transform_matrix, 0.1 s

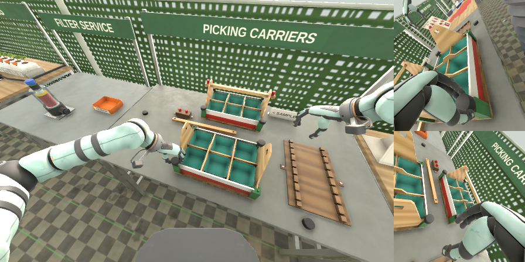R 437 -360 242, 0 0 -100, 94 35 0, 45, tips 12 10 105, 18 68 106, 3 68 106. L 402 85 98, 1 -2 -100, -18 98 -2, 28, tips 13 -18 104, 18 -58 105, 3 -58 106. Base. Head 0 42. Camera 135 -1 578, 66 0 -75, 0 -100 0
right matrix: -0.345 0.939 0.002 0.437 0.939 0.345 -0.004 -0.360 -0.004 0.000 -1.000 0.242; gripper: 0.045; thumb: 0.012 0.010 0.105; index: 0.018 0.068 0.106; middle: 0.003 0.068 0.106
left matrix: -0.983 -0.181 0.009 0.402 -0.181 0.983 -0.018 0.085 -0.005 -0.019 -1.000 0.098; gripper: 0.028; thumb: 0.013 -0.018 0.104; index: 0.018 -0.058 0.105; middle: 0.003 -0.058 0.106
base: 0.000 0.000 0.000
head: -0.001 0.734

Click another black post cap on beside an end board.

right middle: 0.003 0.067 0.106
left matrix: -0.983 -0.182 0.009 0.402 -0.182 0.983 -0.020 0.086 -0.005 -0.022 -1.000 0.093; gripper: 0.012; thumb: 0.014 -0.034 0.101; index: 0.018 -0.048 0.103; middle: 0.003 -0.052 0.104
